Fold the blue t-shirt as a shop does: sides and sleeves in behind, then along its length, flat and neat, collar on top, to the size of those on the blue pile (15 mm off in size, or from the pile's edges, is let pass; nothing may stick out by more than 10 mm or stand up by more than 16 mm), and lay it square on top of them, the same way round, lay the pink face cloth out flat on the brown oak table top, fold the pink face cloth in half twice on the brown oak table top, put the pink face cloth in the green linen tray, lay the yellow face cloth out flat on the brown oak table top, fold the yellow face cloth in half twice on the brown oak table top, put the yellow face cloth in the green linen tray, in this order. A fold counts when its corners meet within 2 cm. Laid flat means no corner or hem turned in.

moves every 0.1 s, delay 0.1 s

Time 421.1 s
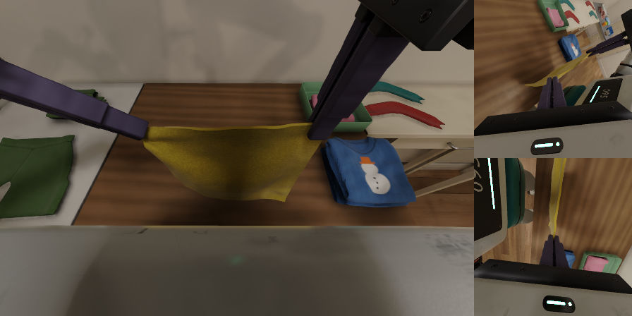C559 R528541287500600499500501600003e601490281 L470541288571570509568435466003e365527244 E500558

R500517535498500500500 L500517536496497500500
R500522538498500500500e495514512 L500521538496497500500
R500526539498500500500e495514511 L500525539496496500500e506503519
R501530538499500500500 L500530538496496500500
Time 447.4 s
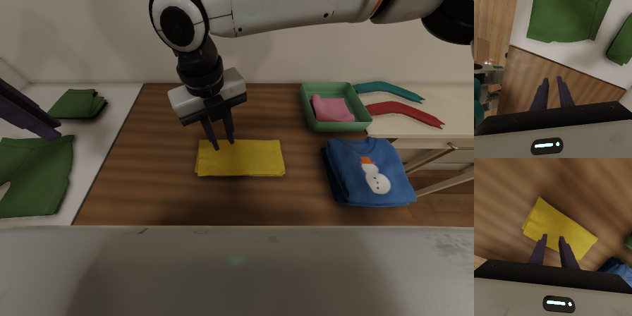C559 R491584314510599504591489539031e560506302 L405563306500600504450496587022e366522244 E500558

R481511501500512501500e480503499
R481512501500511500500
R481513501500511500500
R481513501500512500500 L500500500
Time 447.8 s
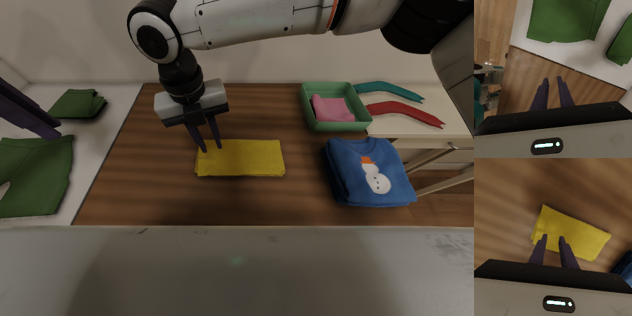C559 R483589314511599502597489522031e550508301 L405563306500600504451496587022e366521245 E500558

R482514500500512500500
R482515500501512500500
R483514500501511501500
R489508500500507501500
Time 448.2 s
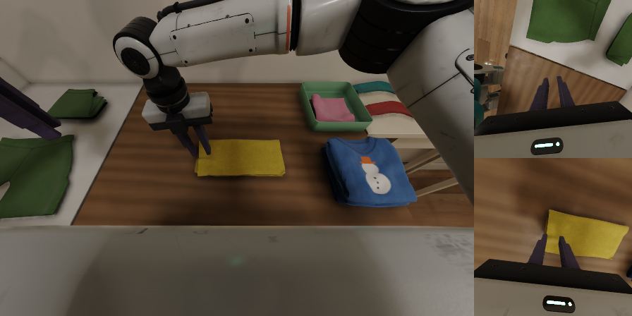C559 R475595314511599500599489503031e541513301 L405563306500600504451496587022e366521245 E500558

hold
hold
hold
R500504500
